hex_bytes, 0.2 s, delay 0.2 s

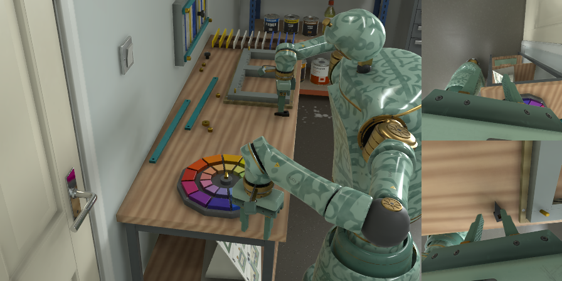R 263 923 1735, -2 100 2, 7 -2 100, 38. L 103 826 925, 0 100 0, -87 0 49, 48. Base. Camera 973, 0 53 85, 100 1 0

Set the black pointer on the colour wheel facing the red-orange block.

7CD8248027F97FA7B4A6C80080080080080080090F800800800
